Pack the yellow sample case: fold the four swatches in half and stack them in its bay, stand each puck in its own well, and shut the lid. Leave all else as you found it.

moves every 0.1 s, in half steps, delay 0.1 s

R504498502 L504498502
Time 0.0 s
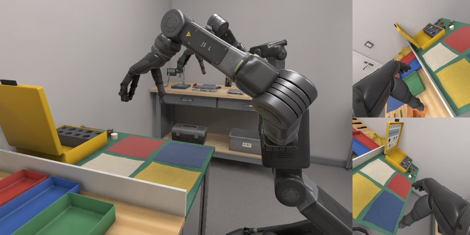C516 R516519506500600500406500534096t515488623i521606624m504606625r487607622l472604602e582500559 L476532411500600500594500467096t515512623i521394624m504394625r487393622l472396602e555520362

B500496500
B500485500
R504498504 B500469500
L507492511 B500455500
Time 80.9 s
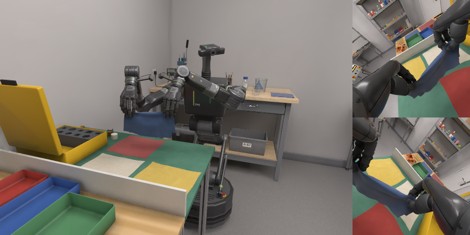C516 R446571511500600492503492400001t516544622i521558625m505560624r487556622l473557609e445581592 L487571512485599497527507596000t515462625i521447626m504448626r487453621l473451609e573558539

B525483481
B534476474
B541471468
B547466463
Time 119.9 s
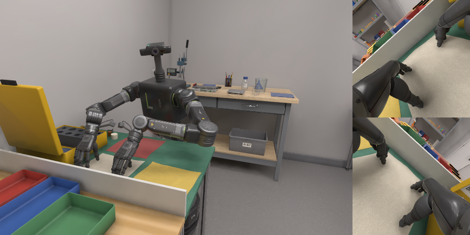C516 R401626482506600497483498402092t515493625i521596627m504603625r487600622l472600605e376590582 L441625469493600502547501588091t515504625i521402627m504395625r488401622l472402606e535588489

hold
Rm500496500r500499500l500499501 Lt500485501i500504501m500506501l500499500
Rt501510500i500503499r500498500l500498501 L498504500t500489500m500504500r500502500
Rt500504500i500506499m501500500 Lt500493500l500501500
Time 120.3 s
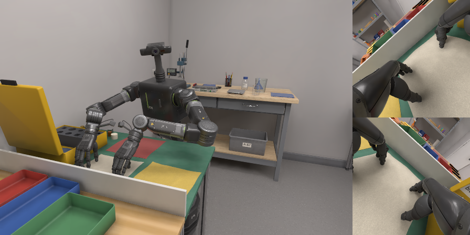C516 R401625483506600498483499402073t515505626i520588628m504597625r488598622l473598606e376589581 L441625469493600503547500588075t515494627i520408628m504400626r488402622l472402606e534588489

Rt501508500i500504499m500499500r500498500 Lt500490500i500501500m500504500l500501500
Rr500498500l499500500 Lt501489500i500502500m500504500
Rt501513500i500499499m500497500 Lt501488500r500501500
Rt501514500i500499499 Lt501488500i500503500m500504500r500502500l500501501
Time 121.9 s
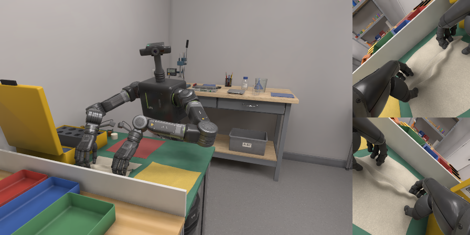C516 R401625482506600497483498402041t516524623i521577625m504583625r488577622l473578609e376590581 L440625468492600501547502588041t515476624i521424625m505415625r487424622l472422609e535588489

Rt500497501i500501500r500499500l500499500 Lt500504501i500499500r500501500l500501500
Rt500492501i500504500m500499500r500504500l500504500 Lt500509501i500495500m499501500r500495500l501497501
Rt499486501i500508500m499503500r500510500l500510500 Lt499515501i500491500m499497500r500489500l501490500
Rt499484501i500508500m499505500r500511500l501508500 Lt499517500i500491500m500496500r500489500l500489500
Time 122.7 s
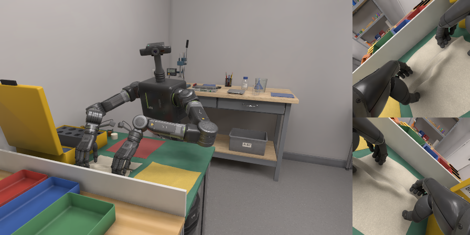C516 R401625482506600497483498402063t515508624i521586625m504586625r488587622l473588609e376589581 L440625468493600502547502588061t515490624i521414625m504414625r487414622l472411609e535588489

Rt500490499m501500500
Rt500494500 Lt500509499
Rl500501500 L500502504t500502500i500501500r500501500
Rt500501501i500497500m500499500r500496500l500497500 Lt500487501i500505500m500503500r500506500l500506500
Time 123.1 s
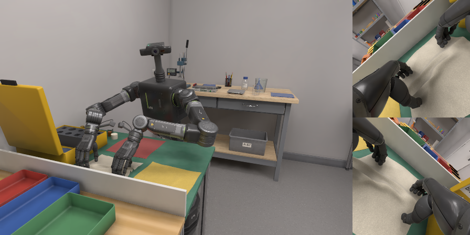C516 R401625482506600496483497402067t515504624i521586625m504586625r488587622l473589609e376590582 L441626468493600502547502588072t515501623i521414625m504414625r487414622l472411609e535588489

Rt500508501i500495500m500498500r500493500l500494500 Lt500478501i500509500m500505500
Rt501514500i500492500m500496500 Lt501474500i500510500m500506500
Rt500504500i500501500m500499500r500502500l499502499 Lt501476499i500509500m500507500r500503500l500503499
Rt501506500i500497500m500498500r500498500l499499499 Lt501482498i500506499m500506500r500505500l500505500
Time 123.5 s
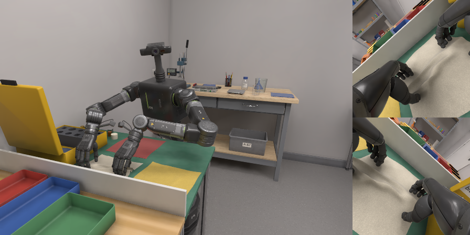C516 R401625483506600497483498402059t515508625i521580625m504584625r488581622l473583610e376590582 L441625469493600503547501588048t515485625i521424625m504419625r487420622l472418609e534588489

Rt500501500i500504500m500501500r500504500l500504499 Lt500506500i500491500m500496501r500496500l501497500
Rt500502500 Lt500511500l501496500
Rt500503500l500503500 Lt500514500m500493501
Rt500504500l500501500 Lt499514500i500497500m500494501l500497500
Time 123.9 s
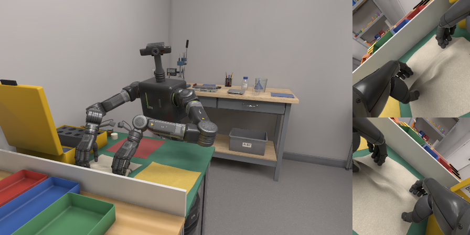C516 R401625482506600497483498402063t515506624i521584625m504584625r488585622l472587609e376590582 L440625468493600502547501588055t515488624i521416625m504419625r487416622l473416609e534588489

Rt500505500 Lt499512500
R500498502500500500500t500506500m499501500 L500498502m500494501
Lm500494500
Rt500505500 Lt500501500
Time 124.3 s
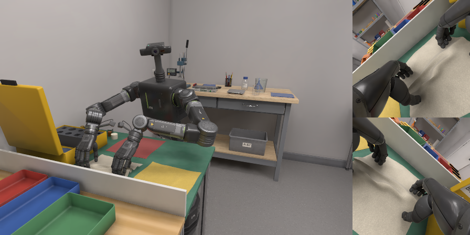C516 R401625482507600498483499402059t515510624i521584625m504584625r488585622l472587609e376589581 L440625468493600502547501588066t514497624i521416625m504417625r487416622l473413609e534588489

Rt500501500m500501501 Lt500495500m499495500
Lt501494500
Rt501500500 Lt501494500
Rt500499500 Lt500495500
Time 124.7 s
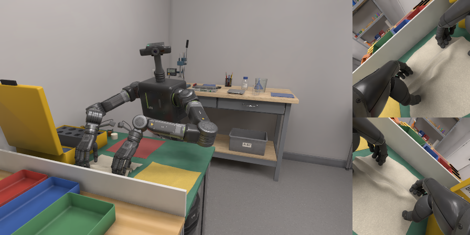C516 R401625482506600497483498402059t515510624i521584625m504584625r488585622l472587609e376590582 L440625468493600502547502588062t515491624i521416625m503413625r487416622l473413609e534588489

Lt500496500m500500501
Rt500501500i500498500m500499500r500499500l500498500
R500500502t500504500r500493500l500493500 Lm500501501
R500502502t500510499i500495500m500497499 L500502502t500498500i500501500r500501500
R500502502498500500500t501516498i500492499m500495499 Lr500503500l500503500
Rt501521497i499490499m500493499r500497500l500498500 Lt500491500i500505500m500503500r500504500l500505500
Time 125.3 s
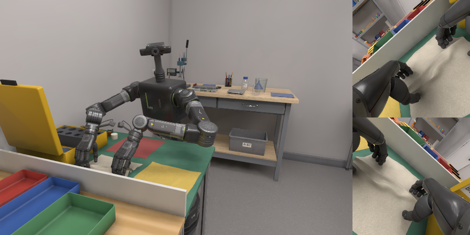C516 R401625482506600497483498402053t515513624i521580625m504582625r488579622l472580609e376590582 L440625468493600502547502588059t515489624i521416625m504414626r487416622l473413609e534588489

Rt501519497i499491499m500494499r500496500l500497500 Lt501483498i500509499m500505499r500504500
Ri500493500m500494500r500494500l500495500 L500502502500500500500t501479497i500511499m501507499l500503500
Rt499488502i501503501m500498501r500497500l500498500 Lt501481497i500510499m501509499r500504500l500504500
Rt499486503i501504501m500497501r500501500 Li500508499m500510499r500506500l500506500
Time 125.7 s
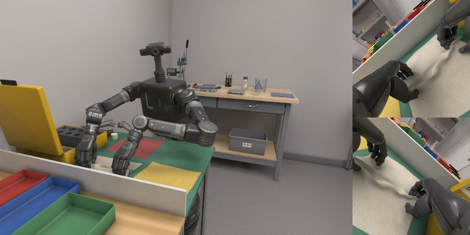C516 R401626482506600496483497402025t516533621i521570624m504577624r488574622l472576609e376590582 L440625468492600501547502588035t516471622i521426625m504416625r487420622l473419609e535588489

R500500504i500504501m500497501r500502500 Lm500509499r500508500l500507500
Rt500496501i500500501m500499500r500499500l500499500 Lt500501501i500503500m500507500r500507500l500507500
Rt500499501r500497500l500497500 Lt499504501i500500501m500504500l500504500
Rt500506499i500496499m500498499r500495500l500495500 Lt499508502i500498501m500504501r500501500l500501500
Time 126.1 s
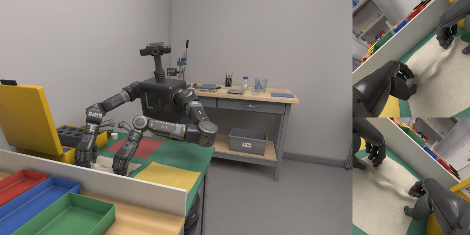C516 R401625482506600496483497402037t516523624i521574626m504576625r488574622l472576609e376590582 L440626468492600501547502588022t516466622i521432624m504424625r487429622l473427609e535588489

Rt501513497i500492498m500495499r500495500 Lt499511502i500497501r500499500l500498500
Rt501519495i499490497m500494499l500497500 Lt499508502i500499501m500500501r500500499l500500499
R498500500 L500500502500500500500t500504501m500505500r500501500l500501500
Rt500509498i500495499m500495499r500498500l500497500 Lt500496500i500502500m500501500r500504500l500504500
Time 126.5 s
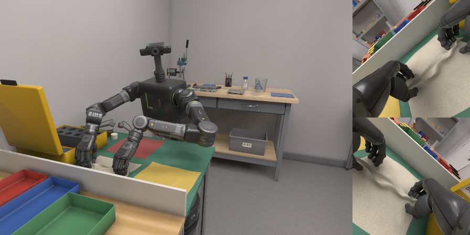C516 R401626482506600496483497402016t516537621i521565623m504572624r488569622l472571609e376590582 L440625468492600501547503588032t515475624i521430626m504425625r487429621l473427609e535588489

Rt499486504i501506502m500501501r500499500l500499500 Lt501489498i500506499m500504499l500504500
Rt498486505i501503502m500497501r500498500l500498500 Lt502481495i500510497m500506498r500503500
Ri500501502r500498500 Lt502481494i499509497r500502500l500502500
Ri500498501m500497501 L500500502i499507498m500506499r500503500l500502500
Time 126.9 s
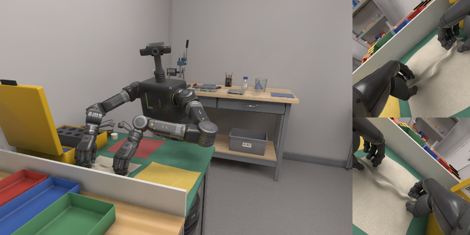C516 R401626482506600496483497402023t515531623i521567625m504570625r488567622l472569609e376590582 L440626468492600501547503588013t516462621i521438624m504429624r487433622l472431609e535588489

Rt500498500i500501500m500501500r500498500l500498500 Lt500494499l500502500
Rt500507499i500497499m500498500r500497500l501496500 Lm500504500r500502500l500502500
Rt501514496i500493498m500496499r500497500 Lt500498500i500503500r500502500l500503500
Rt502518495i499491498m500494499 Lt500500501i500502500m500503500r500503500l500503500
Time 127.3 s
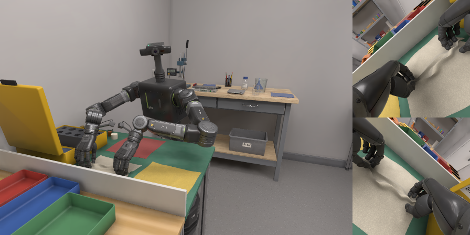C516 R401625482506600496483497402020t515533623i521565625m504569625r488564622l472566609e376590582 L440626468492600501547503588003t517455620i520440623m504432624r487436622l472434609e535588489

Rt500492502i500502501m500497500r500501500l500502500 Lt499504502i501501501l500503500
Rm500497501r500503500 Lt499505502i501500500m500502500r500503500
Rt498484504i500506502 Ll500502500
Rt499494501i500502500l500501500 Lt499504501i500499500r500502500
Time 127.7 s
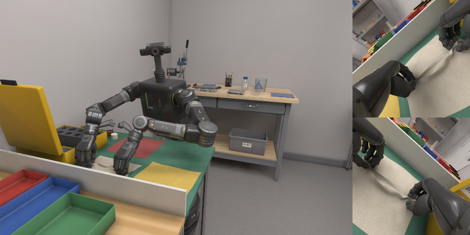C516 R401625482506600496483497402019t516532624i521564625m504567625r488565622l473567609e376590582 L440626468492600501547503588006t516458622i521441624m504433624r487439622l472437609e535588489

Rt499496501 Lt499504501
Lt500504501i500498501m500501500
Rm500497499 Lt500504501
Li500498501
Rt500501500i500498500m500497499r500498500l500498500 Lt500500501i500501500m500502500
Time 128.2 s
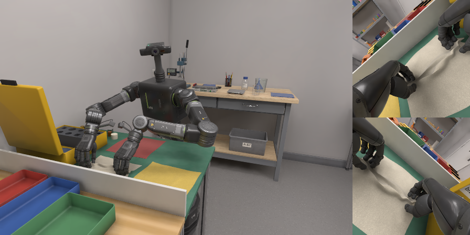C516 R401625482506600496483497402021t515529624i521565625m504565625r488566622l473567609e376590582 L440626468492600501547503588012t516463623i521439625m504433625r487441622l472438609e535588489

R500502502498500500500t500505499r500494500l500495500 Lt500497499i500502499
Rt501512497i500495499m500498499l500495500 L500500504498500500500t500494499i500504499m500503500
Rt502519494i500492498m500496499r500495500l500496500 Lt501488496i499507498m500505499
Rt502519493i500492497m500495498 Lt501487495
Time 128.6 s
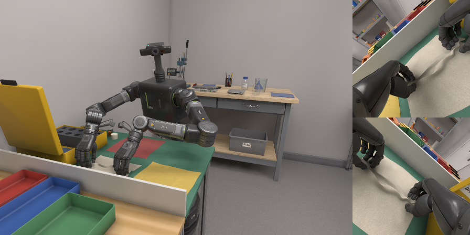C516 R401626482506600495483497402012t516535623i521562625m504562624r488561622l472563609e376590582 L440626468492600500547504588007t516459622i521442624m504433625r487441622l472438609e535588489

Rt501512496i500494498m500496499r500498500l500498500 Li500506498m500506499r500501500l500501500
Rm500496499 L502498504i500506498l500502500
hold
R500498502t500507497i499494498m500496499r500498500l500498500 Lt501491497m500503499r500501500
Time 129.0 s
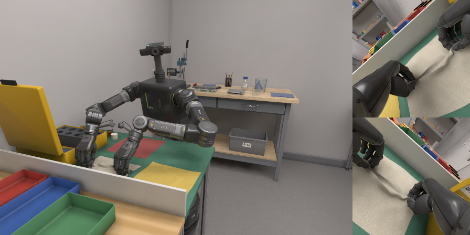C516 R401626481506600495483496402000t516545620i521560624m504561624r488558622l472560609e376590582 L440626468492600500547503588000t516455621i521442624m504438624r487442622l472440609e535588489

Ri499493498 Li500507498
Lr500501500l500501500
Lt501490496i499508497m500502499r500501500
Rt501508497m501496499 Li499509497m500502500r500502500l500501500
hold
Ri500493498m500495499r500499500 Ll500501500
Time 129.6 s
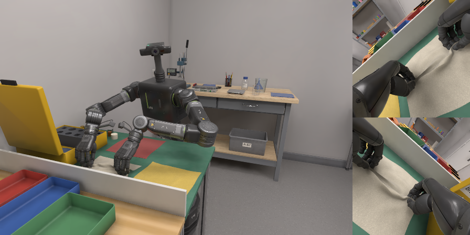C516 R401625481506600495483496402000t516545621i521559624m504559625r488557622l472559609e376590582 L440626468492600500547503588000t516455621i521442625m504441624r488444622l472442609e535588489

Rl500499500 Lm500502500
Ri500492498
Rt501509497r500499500 Lt502489496
Rl500499500 Li499510497l501501500
Rt501510496i500492497m501495498r500498500 Lr500501500
R500496502l500499500 L500494502m500502499l500501500
R498492502i499491497 L500490502t502488495i500511496l500501500
R500486502 L500486502m500502499r500501500
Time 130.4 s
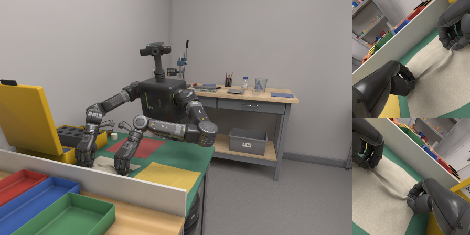C516 R401625481506600495483496402000t517545621i521559625m505559625r488555622l472557609e376590582 L440625468492600500547503588000t515455622i520442625m504442624r488445622l472443609e535588489

R500480504m500495498 L500482502
R500476504 L500478504
R500476502t501510496 L500474504
R500472502l500499500 L500472502
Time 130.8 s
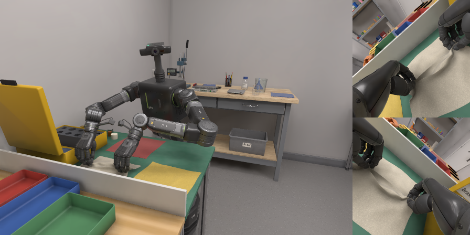C516 R401622482507600495483496402000t516545621i520559625m504558625r488555622l472557609e375588581 L440622468492600500547503588000t516455622i521442625m504443623r488446622l473444609e534587488

R500470502 L500470502
R500468502 L500468502
R502470504 L500468504
R502476504 L500476504
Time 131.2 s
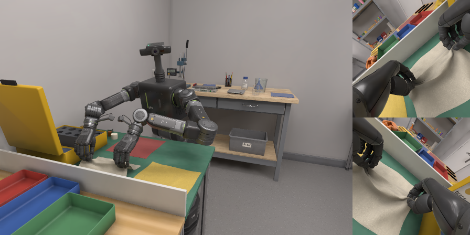C516 R401616481506600495483496402000t516545621i520559625m504558625r488555622l472556609e375585581 L441616468492600500547503588000t516455622i521442625m504443623r488446622l473444609e534585488

hold
R498496502 L500496502
hold
hold
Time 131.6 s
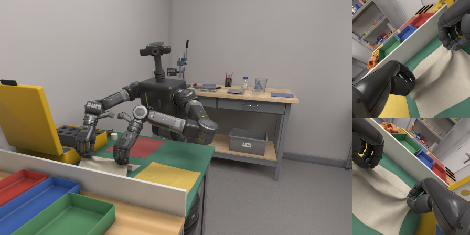C516 R401614482507600495483496402000t516545621i520559625m504558625r488555622l472556609e375585580 L440614468492600500547503588000t516455622i521442625m504443623r488446622l473444609e533584487

hold
R500490504 L500490502
R500482504 L500480502
R500474504 L500474502
R502472504 L502472504
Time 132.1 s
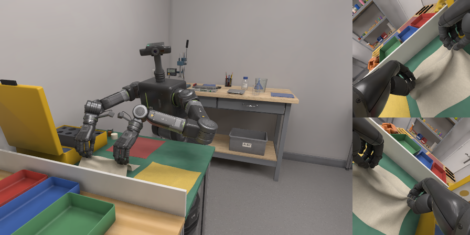C516 R401612482506600495483496402000t516545621i520559625m504558625r488555622l472556609e375583580 L441612468492600500547503588000t516455622i521442625m504443623r488446622l473444609e533583487

R502470504 L502470504
R500468504 L500468504
R500466504 L500466502
R499466506 L500464502
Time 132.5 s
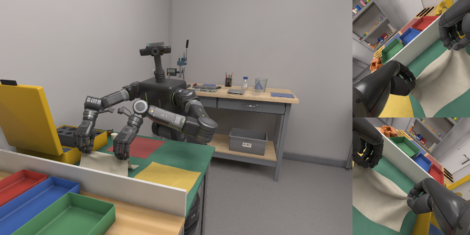C516 R401606482507600495483496402000t516545621i520559625m504558625r488555622l472556609e374581579 L441606469492600500547503588000t516455622i521442625m504443623r488446622l473444609e532581486

R499464506 L502462504e496480496
R499462506 L499462506
R499460506 L500462504
R499460506 L500462504
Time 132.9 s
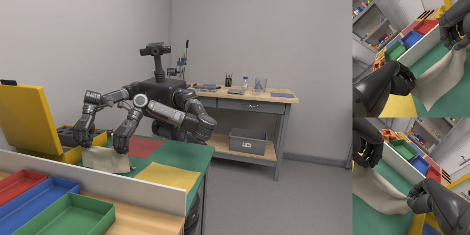C516 R401598483507600495483496402000t516545621i520559625m504558625r488555622l472556609e374577579 L441598469492600500547503588000t516455622i521442625m504443623r488446622l473444609e531578486

R499460506e496474498 L501460506
R499460508 L501458508
R499460510 L499458508
R499460510 L499460508
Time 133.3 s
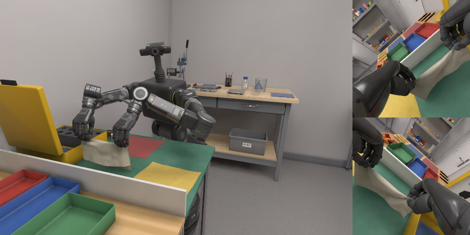C516 R401592483506600495483496402000t516545621i520559625m504558625r488555622l472556609e373572578 L441591470492600500547503588000t516455622i521442625m504443623r488446622l473444609e528575485

R499462510500502502500 L499462508500502500500
R497464512500504502500 L497464510500504502500
R497464514498506502500 L495464512500504502500
R494466516498506502500 L494466516500506504500
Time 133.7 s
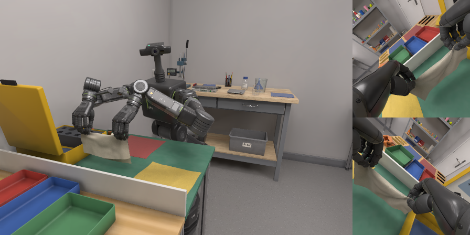C516 R400584485505600495481496402000t516545621i520559625m504558625r488555622l472556609e373568579 L440584471491600500548504588000t516455622i521442625m504443623r488446622l473444609e526572484

R492468517500508504500 L492466517502508504500
R490468519500508504500 L492468519502508504500
R492470519500508504500 L492470517500508504500
R490472519500508504500m500495498 L492472519500508504500
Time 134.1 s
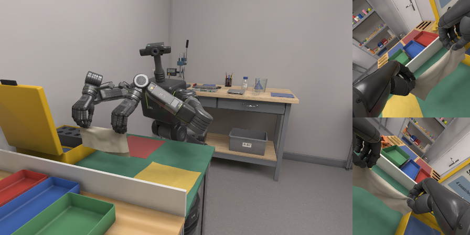C516 R399578488503600494476494403000t516545621i520559625m504558625r488555622l472556609e372565580 L439578474489599502552504585000t516455622i521442625m504443623r488446622l473444609e525570484

R490472519499510506500 L490472517500510504500e496488500
R490476517499510506500t501511496 L492476517500510504500e498488500
R492480517500508504500i500490497 L492478517500508504500
R494484516500506502500r500499500 L494482516502506504500
